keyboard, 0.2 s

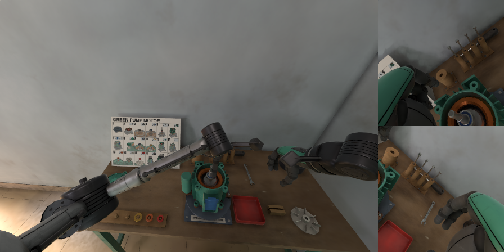R 279 372 273, 1 100 0, -2 0 100, 39, tips 15 20 124, 24 74 126, 6 73 125, -10 40 66, -21 39 59. L 88 401 350, 1 100 1, -8 1 -100, 70, tips 15 12 123, 16 -103 125, 6 -44 75, -10 -40 66, -22 -39 59. Base. Camera 690, 0 57 82, 100 0 0

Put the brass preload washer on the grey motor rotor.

R> x1 L> a7 r1 w2 e1 x1 index -1 1 0
